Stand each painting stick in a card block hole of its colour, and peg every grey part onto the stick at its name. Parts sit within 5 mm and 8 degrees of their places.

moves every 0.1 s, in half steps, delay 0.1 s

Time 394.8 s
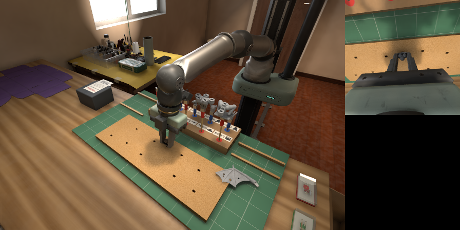C537 R493613356494600493579500438024e560551425

R500500500
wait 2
R500494500500500500508
R500484502
R502466508
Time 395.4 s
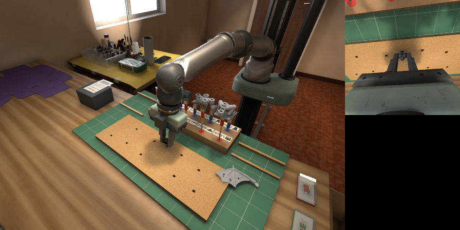C537 R494611356494600493579500438024e560551425

R504448516
R503432528
R501422543
R498416556
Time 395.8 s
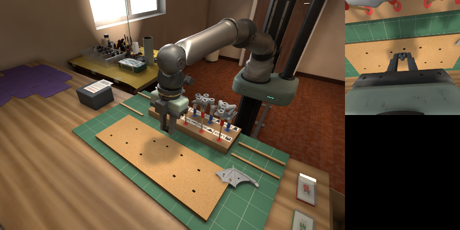C537 R494599360494600492579500438024e562542428

R497416563500498498500
R496422567
R497424571
R498428575
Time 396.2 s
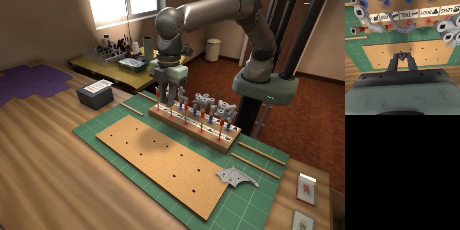C537 R493581375495600492579499439024e565525437

R495432580500500498500
R496440582
R495448588
R496458592
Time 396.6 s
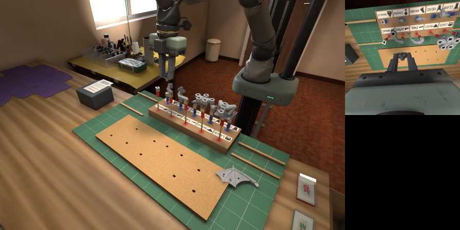C537 R493567392495600491579498439024e569512448

R495472594500498498500
R496500583
R496528567
R498562540500500500500
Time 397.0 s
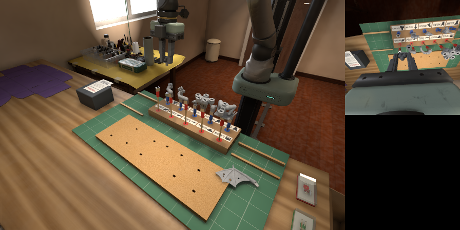C537 R492564412496599491580497440024e574502459

R498586517
R499596504
R500592500
R502574500
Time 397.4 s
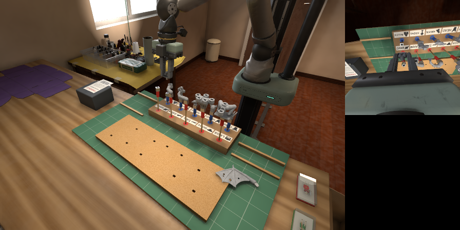C537 R492582415496599491580497440024e573502460

R500556500
R500534500
R500518500
R502506500
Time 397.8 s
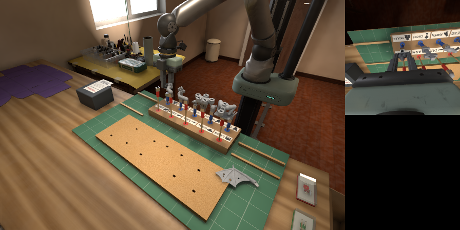C537 R492593415496599491580497440024e571504458

hold
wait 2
R498500500
R498504500498500500500
R500508500
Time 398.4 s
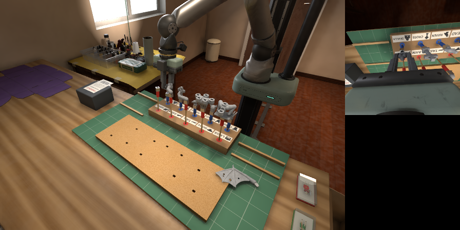C537 R492594415496599491580497440024e571504458

R502508500
R502510500
R500512500
R500512498
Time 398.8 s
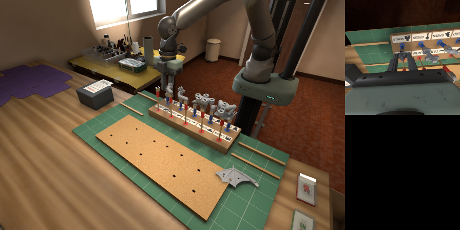C537 R492596415496599490580497440024e570505458

R500510498
R501506498502502501500
R502504500505502503500
R502502500
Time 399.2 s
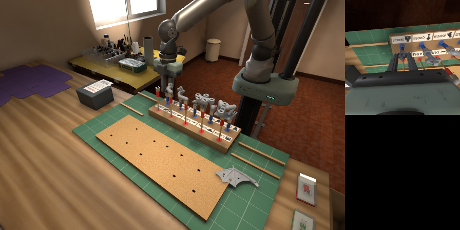C537 R492598415495599490579498439024e570505458

hold
hold
hold
R500500500500500500510
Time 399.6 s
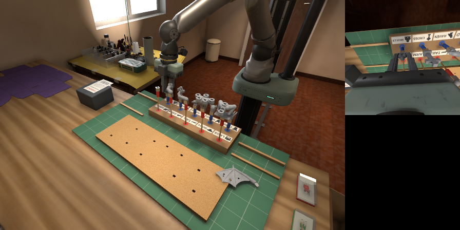C537 R492598415495600492579499439024e571505457

hold
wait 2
R500498500
R500492500
R500484502
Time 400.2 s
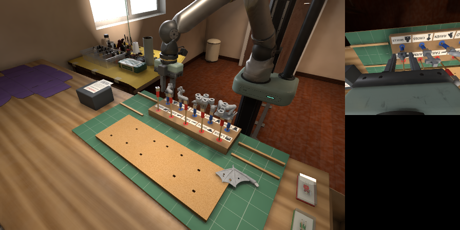C537 R492598415495600492579499439034e571505457

R503472503
R503466503
R500472502
R500484500
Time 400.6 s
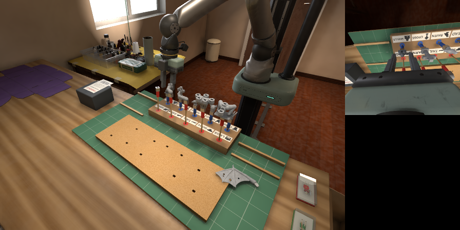C537 R493592415494600492579499439034e572503458

R500492500
hold
hold
R500486500500500500537
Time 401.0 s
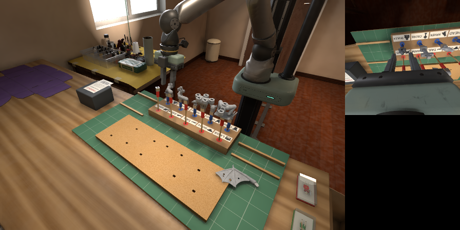C537 R493590416494600492579499439034e573503459

R502468500500498500500
R510446491500494500500
R522432482500488502500
R538430470502478501500
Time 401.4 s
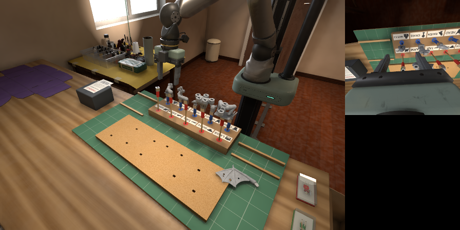C537 R494583415495600492580499441071e575501460

R549432459502470501500
R552444452502468501500
R553450449503466503500
R552458446503464503500
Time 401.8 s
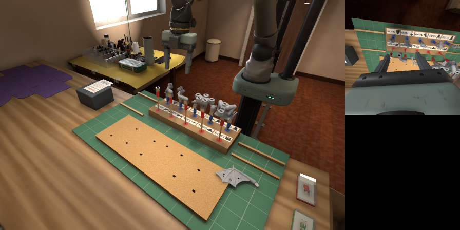C537 R503569406495600492591502458071e581498461

R550464446502464501500
R548472445502466501500
R546476445502466501500
R547480443502464501500
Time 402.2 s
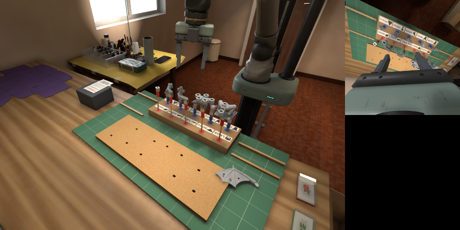C537 R514560394494600493599504484071e585497459

R543486442503464503500
R543492440503466503500e509512469
R540496438502466501500e506514467
R540502438502464501500e502516467
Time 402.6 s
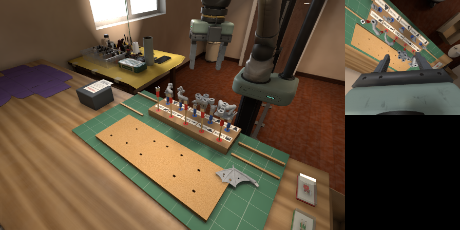C537 R524557381494600494599506511071e587498454

R538508437500464502500
R539512434500466502500
R537516433502466501500
R538522431502464501500
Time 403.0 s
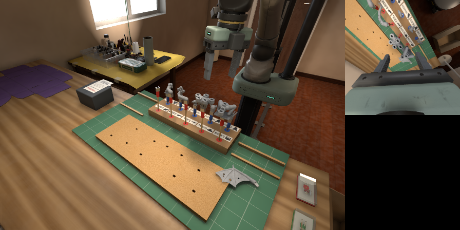C537 R533558367495600494592507537071e587503446

R536526429502464501500
R536532429502466501500
R535540425500466502500
R535546425500466502500
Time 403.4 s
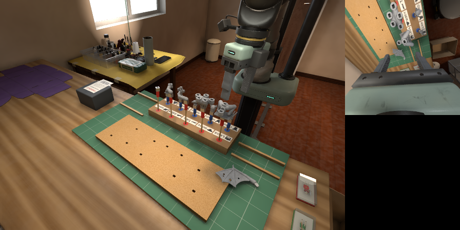C537 R541564352495600495579507561071e586512435

R533552426500468502500
R526562432500472502500
R518572442500478502500
R507584455500486502500
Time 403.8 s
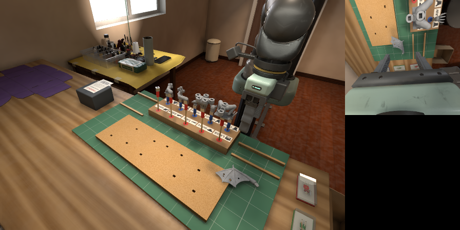C537 R548576336495600495562507578071e585526422

R498594468500492500500
R494596477
R493596481
R494584485
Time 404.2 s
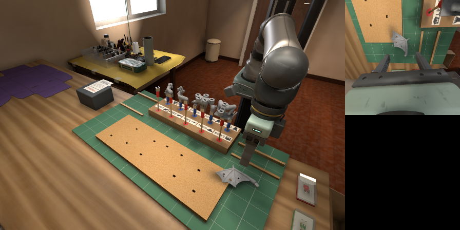C537 R548595328495600495556507583071e584539415

R495570489
R496544493
R497522497
R500506500
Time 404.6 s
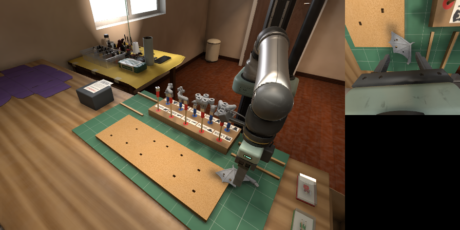C537 R547611325495600495556507583071e583546412

hold
R500500500
hold
hold
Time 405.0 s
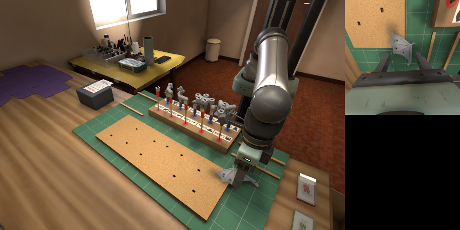C537 R547612325495600494556507583071e583546412

R500506498503500497500
R499514496507500494500
R499526496508500492500
R500528498507500494500
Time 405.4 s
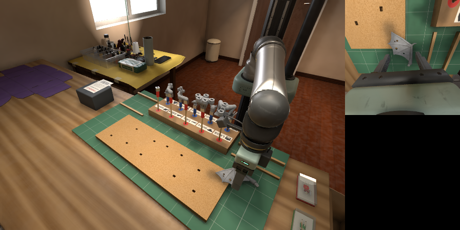C537 R547614325498600498556503583071e582553410

R498524500503500497500
R500516502
R499506502
hold
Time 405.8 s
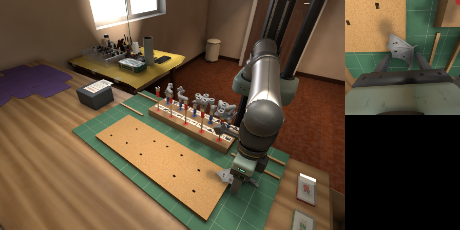C537 R547618325500600500556500583071e582564408

hold
R500500500500500500497
hold
R500500500500500500497
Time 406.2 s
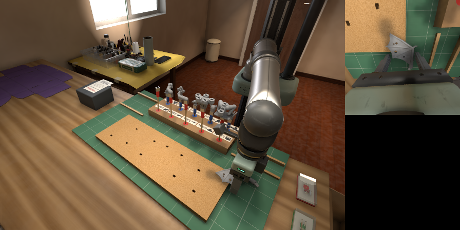C537 R547619325500600500556500583068e581564408

hold
R500500500500500500497
hold
R500500500500500500497
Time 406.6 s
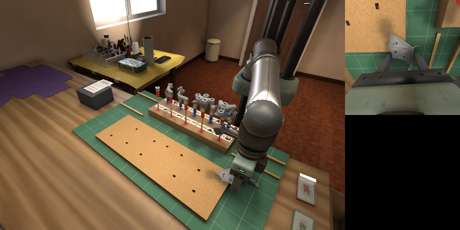C537 R547618325500600500556500583062e581564408

hold
R500500500500500500497
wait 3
R500492500
R500482502
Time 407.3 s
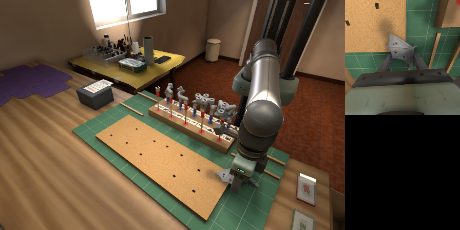C537 R547618325500600500556500583059e581564408

R503464503
R504442507
R506420515
R507406519
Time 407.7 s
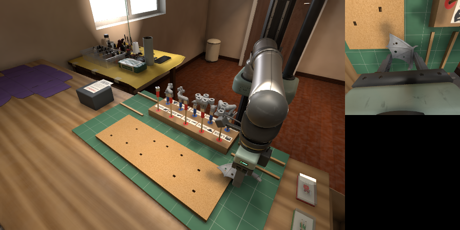C537 R547611326500600500556500583059e582559409

R510398522
R510400522500502500500
R503406528501508496500
R496420534500514492500
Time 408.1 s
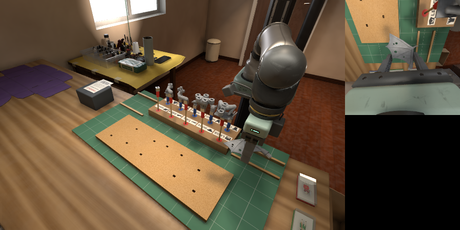C537 R549589330500600499557500582059e583544413

R492436541501522487500
R488442549500528484500
R485456545501530481500
R483460546502532483500
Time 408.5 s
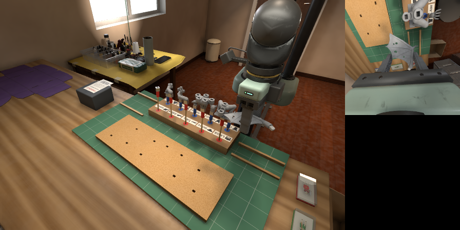C537 R547574339509600499569495573059e580534419

R482464544502534483500
R482466544500534484500
R482470542499532482500
R483470539501532481500
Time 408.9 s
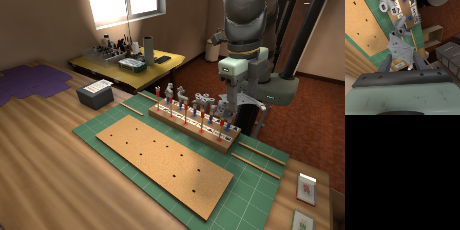C537 R543565349521598495583485553059e575525428

R481474538502532483500
R483474537502532483500
R483474537501532481500
R480478534503530481500
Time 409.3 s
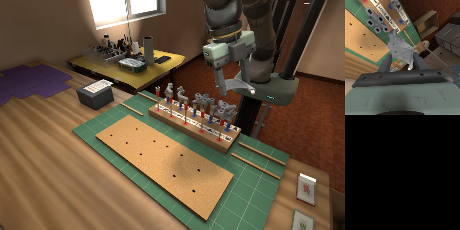C537 R540559357532594489591472531059e572519437

R480480534503530481500
R482480534503532481500
R482482534503532481500
R481484532503530481500
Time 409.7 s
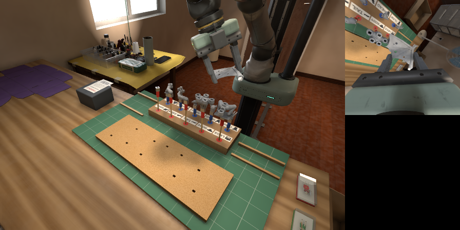C537 R536554365543589482590458508059e568515444

R479484532503530481500
R479486532503530481500
R481488530503530479500
R480490528505528478500
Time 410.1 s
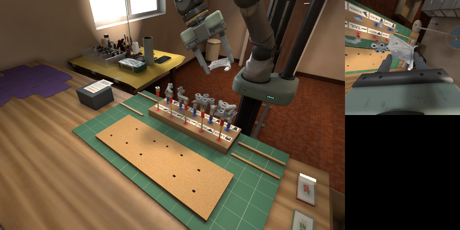C537 R531551372550582473583445487059e566512451

R480492528505528478500
R478492528504528476500
R478492528504528476500
R478496526504528476500
